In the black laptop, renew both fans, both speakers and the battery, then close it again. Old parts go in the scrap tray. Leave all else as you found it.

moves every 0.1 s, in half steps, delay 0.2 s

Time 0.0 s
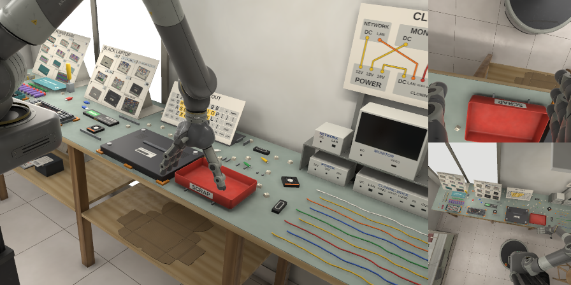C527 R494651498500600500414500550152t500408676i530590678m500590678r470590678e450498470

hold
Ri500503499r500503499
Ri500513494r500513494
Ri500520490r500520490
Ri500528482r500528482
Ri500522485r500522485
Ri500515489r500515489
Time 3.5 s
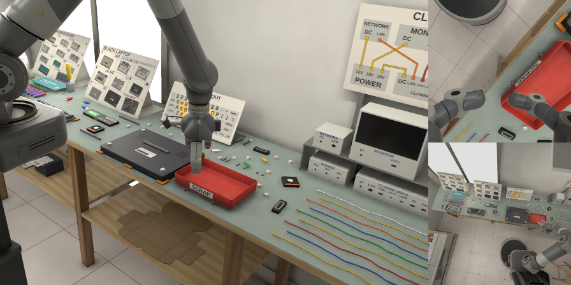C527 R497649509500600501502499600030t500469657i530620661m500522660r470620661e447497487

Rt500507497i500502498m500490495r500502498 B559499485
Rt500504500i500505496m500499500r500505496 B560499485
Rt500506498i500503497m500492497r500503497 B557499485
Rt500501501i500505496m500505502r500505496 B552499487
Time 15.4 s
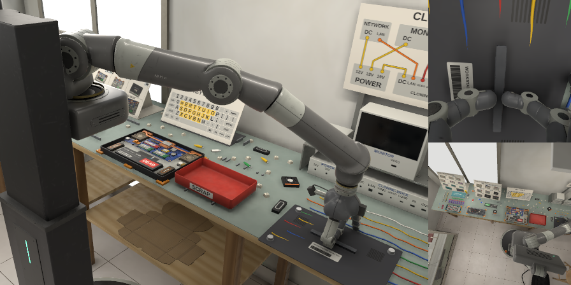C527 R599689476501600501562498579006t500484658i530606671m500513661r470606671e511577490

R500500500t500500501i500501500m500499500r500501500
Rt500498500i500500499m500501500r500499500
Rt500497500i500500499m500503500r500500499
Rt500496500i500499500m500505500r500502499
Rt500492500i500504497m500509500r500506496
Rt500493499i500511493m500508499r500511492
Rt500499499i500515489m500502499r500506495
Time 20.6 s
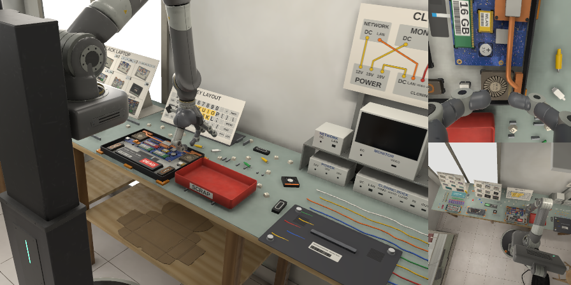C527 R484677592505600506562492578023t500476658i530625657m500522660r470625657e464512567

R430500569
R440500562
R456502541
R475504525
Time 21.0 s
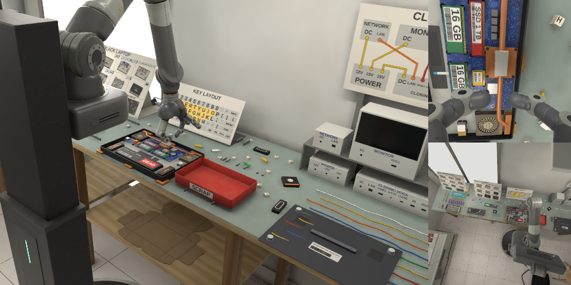C527 R470676607505600507562491578023t500476658i530625657m500522660r470625657e447514578

R490502512502500499500
hold
R500500500
hold
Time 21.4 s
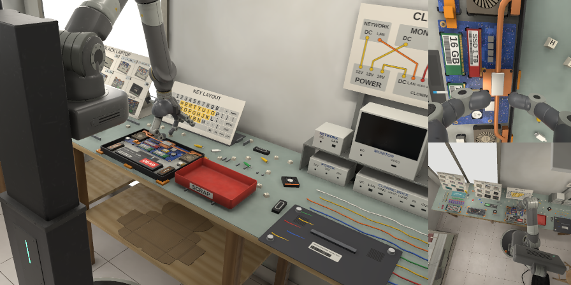C527 R463677614506600507562491578023t500476658i530625657m500522660r470625657e440515582

hold
R500510500
R499522498
R500532500
R502536499
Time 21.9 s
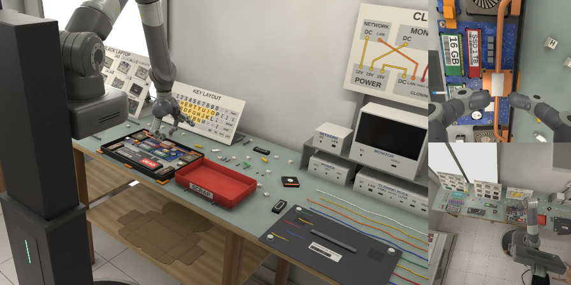C527 R463678614506600507562491578023t500476658i530625657m500522660r470625657e440516582

R501528497
R500516500
R498508501
R500502500500498500500
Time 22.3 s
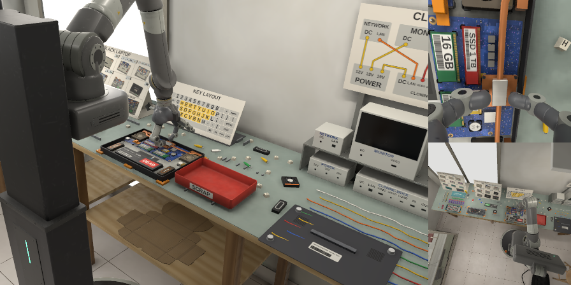C527 R463685614506600507562491578023t500476658i530625657m500522660r470625657e443521585

Rt500499500
hold
hold
R500498500
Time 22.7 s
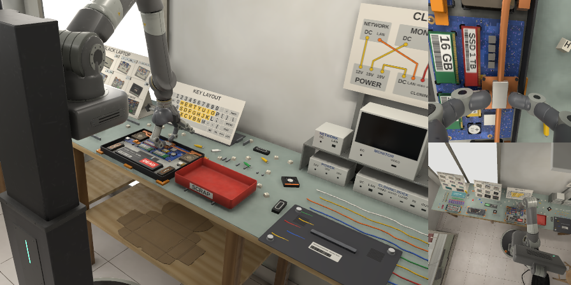C527 R463686614505600507561491579022t500476658i530625657m500522660r470625657e443522585

R500496500t500503500m500497500
Rt500505500m500495500
Rm500495500
Rt500504500m500495500
Rt500503500m500495500
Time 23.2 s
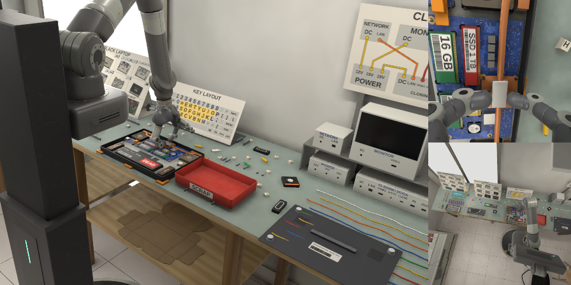C527 R463685614506600507561491579017t500479658i530625657m500519660r470625657e443522585

Rt500505497i500497502m500489494r500497502
Rt500512492i500493506m500478485r500493506
Rt500519487i500493506m500468476r500493506
Ri500492506r500492506
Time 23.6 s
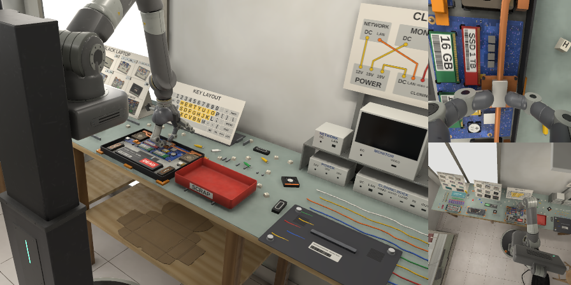C527 R463685614506600507561491579014t500480658i530624657m500517661r470624657e443522585

Rt500521487i500492506m500466476r500492506
Ri500492506r500492506
Ri500492505r500492505
Ri500492505m500466475r500492505
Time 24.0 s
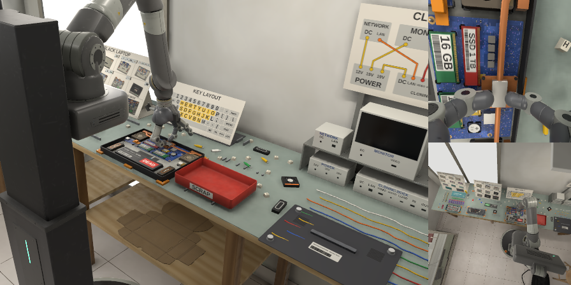C527 R463685614506600507561491579014t500480658i530614666m500517661r470614665e443522585

Ri500492505r500492505
R500498500i500492505r500492505
R500496500i500492504r500492504
R500492500
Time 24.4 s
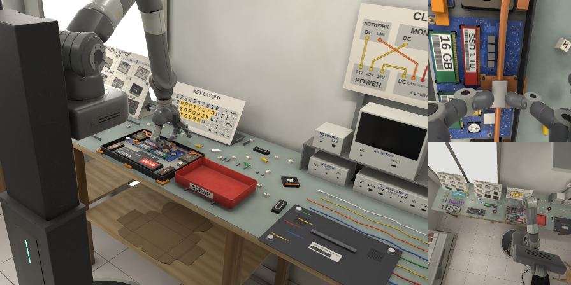C527 R463685614506600507561491579014t500480658i530604672m500517661r470605671e443522585

R500486500t500521486i500496502r500495502
R499482498i500496501r500496502
R500484500
R501488502
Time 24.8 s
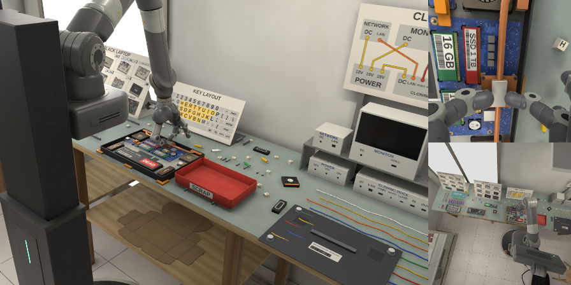C527 R463683614506600507561491579014t500480659i530597675m500517662r470597675e443520585

R500494500
hold
hold
R500484500
R503470496
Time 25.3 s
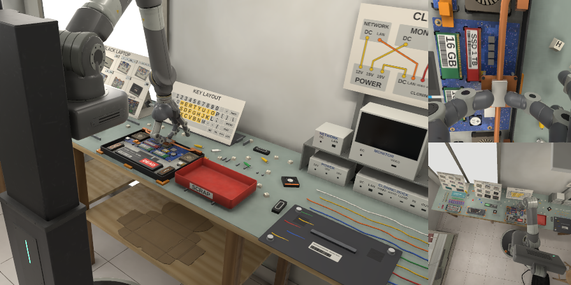C527 R463681614506600507561491579014t500480659i530594676m500517662r470594676e442518584

R511460487e490468481
R525458475
R544472459
R562490442
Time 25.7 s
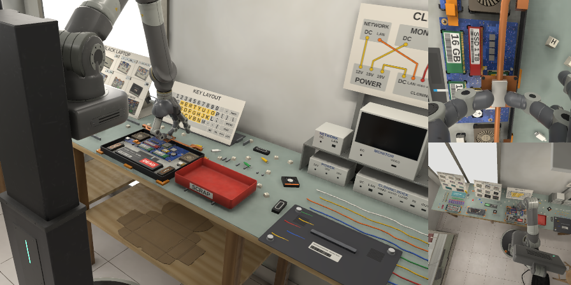C527 R464676612506600507561491579014t500480659i530594676m500517662r470594677e440514581

R570498431
R575498428
R576498426498502501500
R578500425
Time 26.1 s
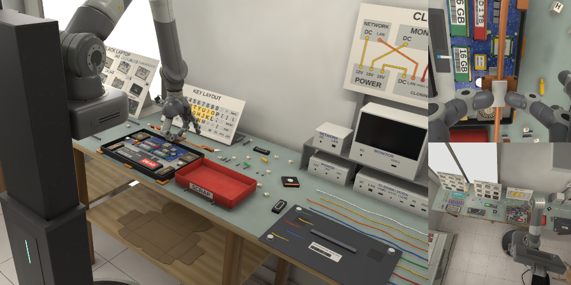C527 R476672601506600507561491579014t500480659i530594676m500517662r470594677e452509573

R578500425
R576500426
R576498426
R575500424
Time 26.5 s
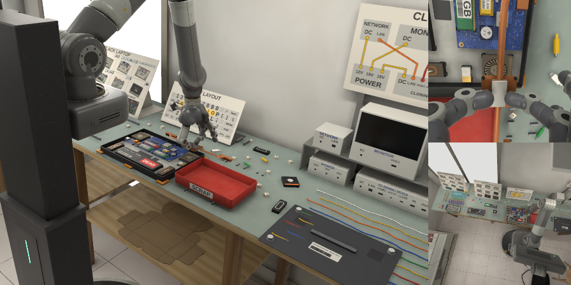C527 R493672584505600507561492578014t500480659i530594676m500517662r470594677e468509561

R576500426
R578498425
R578498425
R576498426
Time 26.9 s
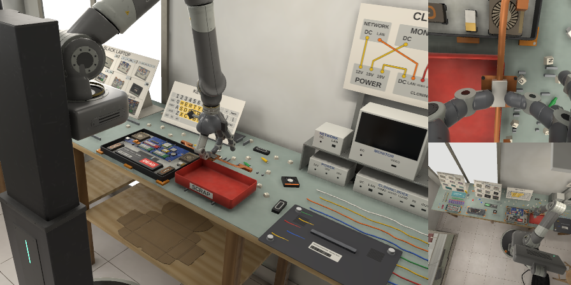C527 R510672567505600507561492578014t500480659i530594676m500517662r470594677e480509546

R576500426
R576500426
R576498426
R576498426
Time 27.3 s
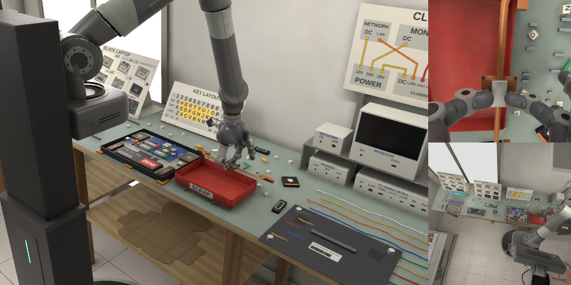C527 R525672552505600507561492578014t500480659i530594676m500517662r470594677e490512531

R576500426
R576500426e523524458
R576500426497500499500e522526461
R577498427e524530456
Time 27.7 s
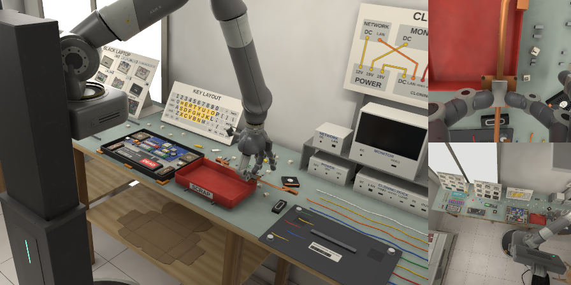C527 R545672534505600507561492578014t500480659i530594676m500517662r470594677e496516518

R576498426e521532455
R575498424e521538455
R576498426e520540457
R576498426
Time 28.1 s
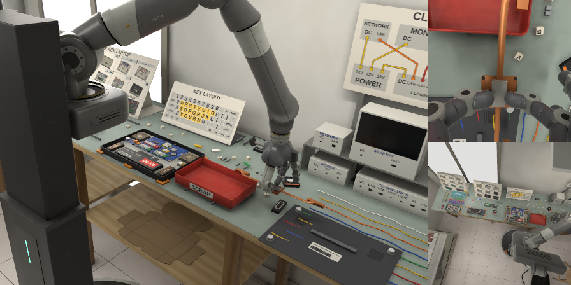C527 R562672517505600505561493579014t500480659i530594676m500517662r470594677e501523508

R576500426
R576500426
R577500427
R575500428
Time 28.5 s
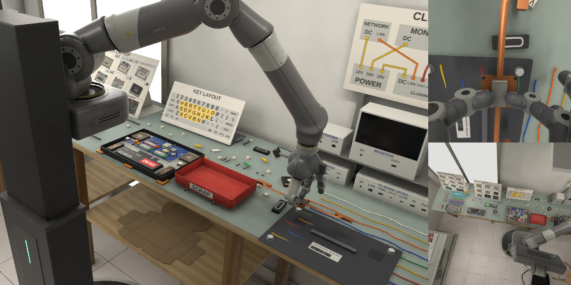C527 R579672500505600505561493579014t500480659i530594676m500517662r470594677e506533499

R567502435
R558506442
R541510462
R523510479
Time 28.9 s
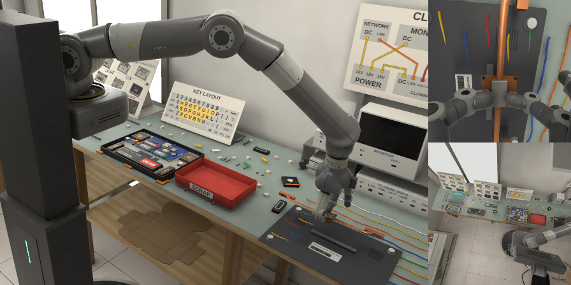C527 R595673484504600506561493579014t500480659i530594676m500517662r470594677e510550491

R510506493
hold
hold
hold
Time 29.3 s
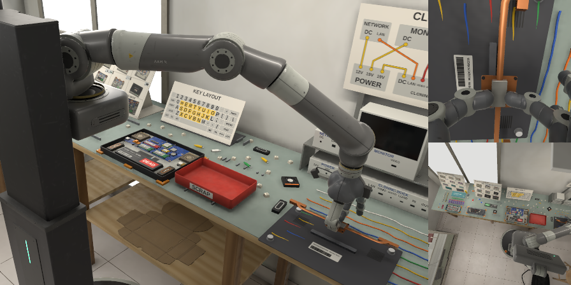C527 R601675478505600506561493579014t500480659i530594676m500517662r470594677e511561489

hold
hold
hold
R501496502t500521486m500466473
hold
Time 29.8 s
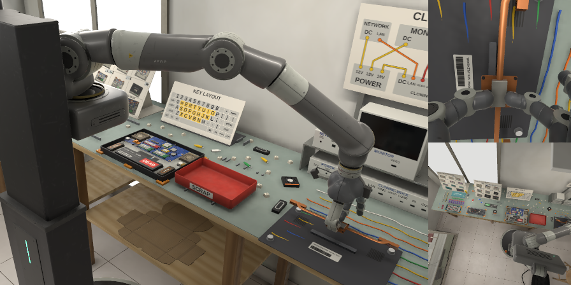C527 R601675478505600505561493579014t500480659i530594676m500517662r470594677e511560489

R500498500
hold
R499502498
R499514498498500501500
R497530499
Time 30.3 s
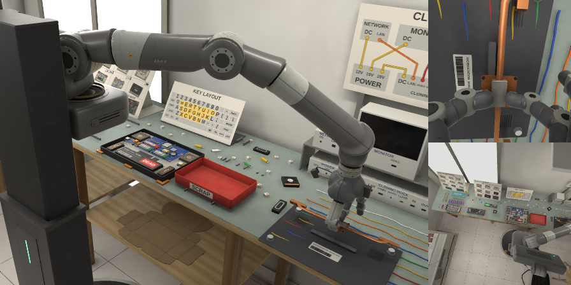C527 R601675478505600505561493579013t500480659i530594676m500517662r470594677e511560489

R498544501
R500548500
R497538499
R500522500t500516490m500473481
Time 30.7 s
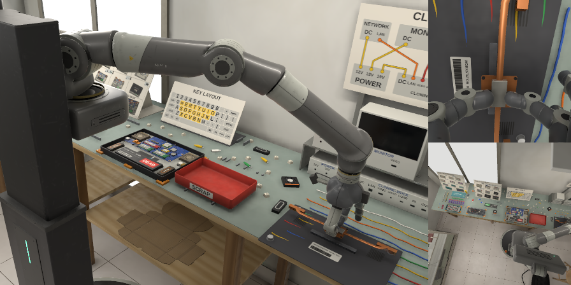C527 R601681478505600505562494579013t500480659i530594676m500517661r470594677e511566489

R502508499t500506497m500490495
Rt500499500m500501500
Rt500498500m500502500
Rt500496500m500504500
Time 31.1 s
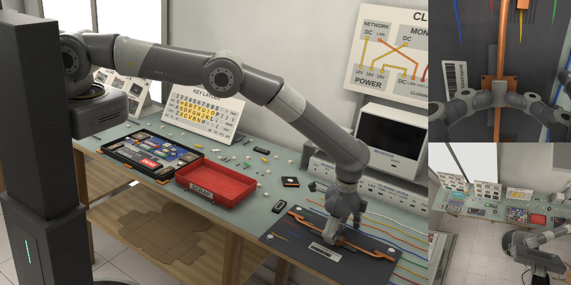C527 R601687478505600505562494579014t500480659i530594676m500517661r470594677e511572489

Rt500495500i500502499m500506500r500502499
Ri500516492m500505499r500516492
Rt500498499i500520489m500503499r500517491
Rt500500499i500517490m500501499r500516490
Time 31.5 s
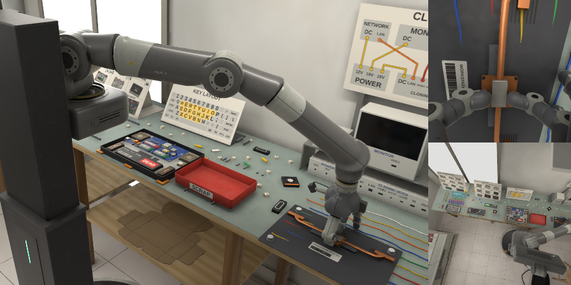C527 R601687478505600505562493579022t500476659i530595675m500521661r470595676e511572489

Ri500516489r500513491
Ri500512491r500513490
Rr500511492
Ri500504496
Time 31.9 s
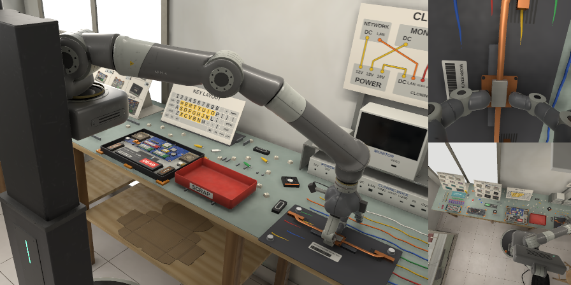C527 R601687478505600505562493579024t500475658i530615664m500523660r470614666e511572489

Rr500503497
Ri500502499
R498498501m500499500
R498486501
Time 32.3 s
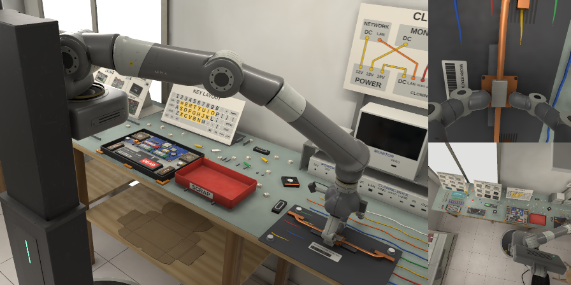C527 R601687478505600505562493579024t500475658i530624657m500523660r470624658e511572489

R500472500
R500454500
R500442500
R500450500
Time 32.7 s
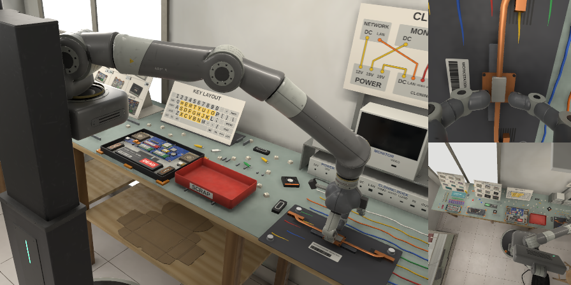C527 R601682478505600505561493579023t500475658i530625657m500522660r470624657e511568489

R498470501
R498488501
hold
hold
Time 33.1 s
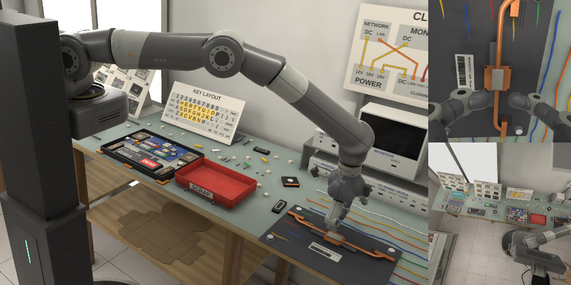C527 R601673478505600505561493579023t500475658i530625657m500522660r470624657e511559489

R500500500
hold
Rt500498503m500503502
Rt500484514m500517513
Rt500462521m500542520
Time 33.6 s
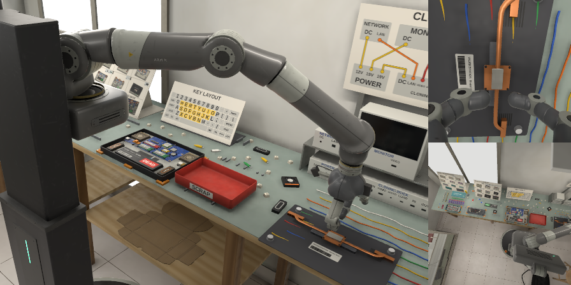C527 R601673478505600505561493579023t500475658i530625657m500522660r470624657e511559489

Rt500445517m500556516
Rt500446506m500550505
Rt500467499m500531498
Rt500482496
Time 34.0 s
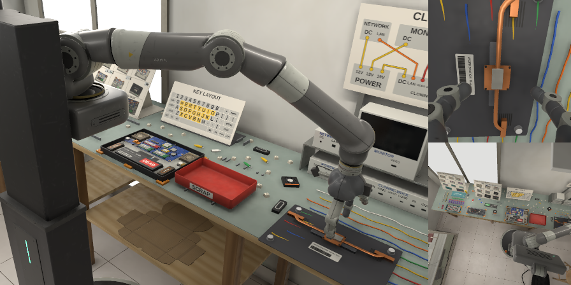C527 R601673478505600505562493579112t500434680i530625657m500569681r470624657e511559489

hold
hold
R500490500t500506499m500492500
R496484502t500511500m500488500
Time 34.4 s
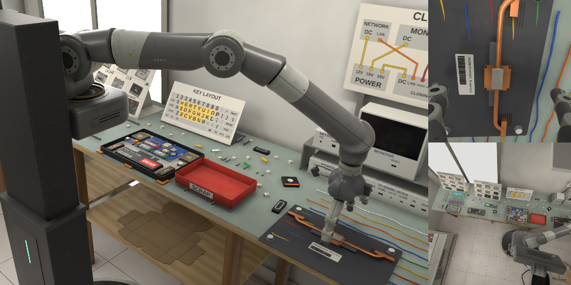C527 R601673478505600505562493579152t500409677i530625657m500590678r470624657e511559489

R484488513t500510499m500489499
R472496528t500509499m500490499
R455500547t500507499m500489499
R438500562498500501500t500507500m500488500
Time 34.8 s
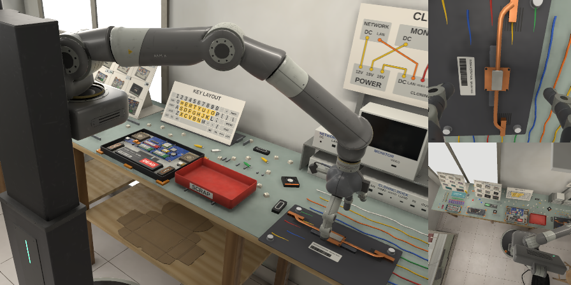C527 R599671480505600505561493579136t500419676i530625657m500578678r470624657e510555490

R427498571t500507500m500488500
R424498574499500503500t500507500m500487500
R422500575t500507499m500488500
R424500574499500503500t500508499m500488500
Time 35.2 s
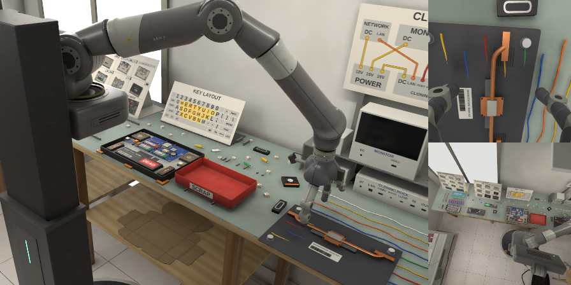C527 R587671492505600504562494579116t500426676i530625657m500566678r470624657e508539496

R424498574t500508499m500488500
R424498574499500503500t500509500m500488500
R424500574t500510500m500488500
R424500574499500503500t500510500m500488500
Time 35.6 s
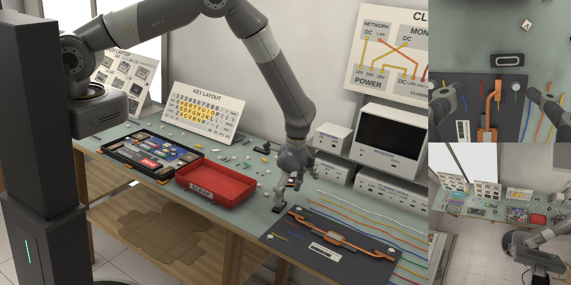C527 R568671511504600503562495579090t500436675i530625657m500549678r470624657e503526505

R424500574t500510500m500488500
R424500574t500510500m500495500
R424500574499500503500t500512500m500495500
R424500574t500512500m500497500
